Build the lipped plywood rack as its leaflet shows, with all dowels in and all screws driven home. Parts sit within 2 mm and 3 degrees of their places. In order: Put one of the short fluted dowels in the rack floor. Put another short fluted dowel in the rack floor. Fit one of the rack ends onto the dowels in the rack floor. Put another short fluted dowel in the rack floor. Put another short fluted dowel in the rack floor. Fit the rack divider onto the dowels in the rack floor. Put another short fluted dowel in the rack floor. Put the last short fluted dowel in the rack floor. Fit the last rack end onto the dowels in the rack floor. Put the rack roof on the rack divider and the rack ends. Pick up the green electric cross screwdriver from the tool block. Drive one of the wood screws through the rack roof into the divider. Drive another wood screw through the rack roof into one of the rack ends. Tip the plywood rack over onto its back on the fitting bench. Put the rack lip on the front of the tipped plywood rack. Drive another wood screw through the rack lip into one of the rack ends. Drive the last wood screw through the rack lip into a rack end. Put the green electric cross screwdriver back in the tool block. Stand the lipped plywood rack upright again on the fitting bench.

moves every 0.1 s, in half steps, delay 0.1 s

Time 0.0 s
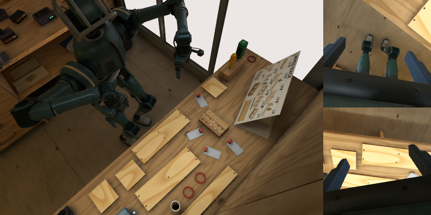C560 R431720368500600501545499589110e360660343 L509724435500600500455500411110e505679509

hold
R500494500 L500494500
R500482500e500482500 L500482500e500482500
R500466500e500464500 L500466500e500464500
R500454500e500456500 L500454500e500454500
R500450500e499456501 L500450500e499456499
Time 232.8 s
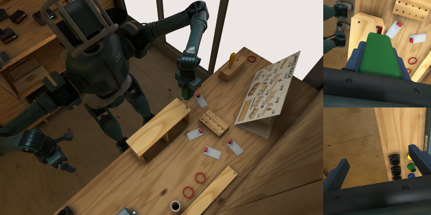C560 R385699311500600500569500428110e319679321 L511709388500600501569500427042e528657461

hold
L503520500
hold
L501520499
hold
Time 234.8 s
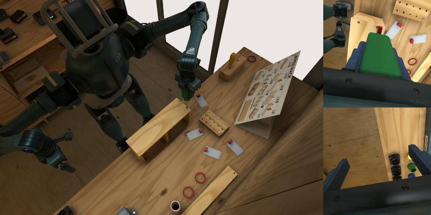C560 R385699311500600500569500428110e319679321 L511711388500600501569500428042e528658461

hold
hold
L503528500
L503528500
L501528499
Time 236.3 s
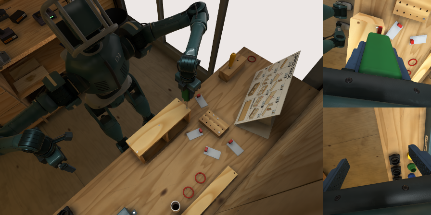C560 R385699311500600500569500428110e319679321 L511712388500600501569500428042e528658461

hold
hold
hold
L501528499
L501530499
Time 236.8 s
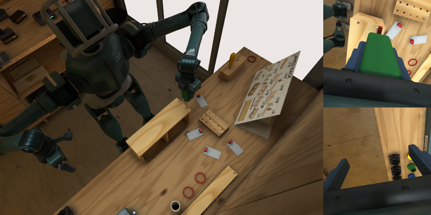C560 R385699311500600500569500428110e319679321 L511712388500600501569501428042e528658461

hold
L501530501
hold
hold
hold
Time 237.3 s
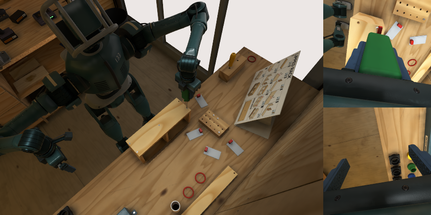C560 R385699311500600500569500428110e319679321 L511713388500600500570500429042e528658461

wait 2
L501516501
L501500501
L500484500
L499470501
L499462501
L500468500
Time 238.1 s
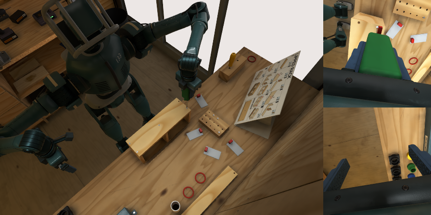C560 R386699311500600500569500428110e319679321 L511709389499600500568501427042e528658462

L499482499
hold
L500498500
hold
L503500500
L520504496500494500500
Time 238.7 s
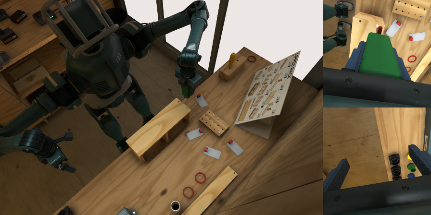C560 R386699311500600500569500428110e319679321 L511705389499600500568501427042e527656461

L541508491500488500500
L564520481500480500500
L581534469499476499500e505510477
L586550454499472499500e504510460
L586560443499468499500
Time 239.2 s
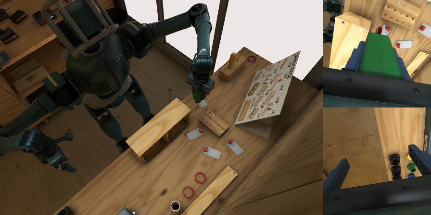C560 R386699311500600500569500428110e319679321 L527711383499600500579501439042e528659459

L583566438500468497500
L583566438500468497500
L574562444499472499500
L565554451499476499500
L548538463499480499500
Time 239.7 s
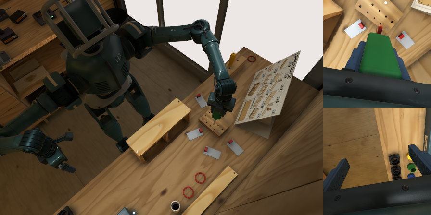C560 R386699311500600500569500428110e319679321 L550730367499600501594501465042e528668438

L532522475500488497500
L515510487500494497500
L504502496499498499500
hold
hold
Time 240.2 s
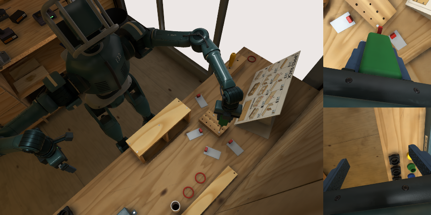C560 R386699311500600500569500428110e319679321 L554734363500600500596500471042e528670433

hold
L500510500
L500522500
L501526501
L500520500
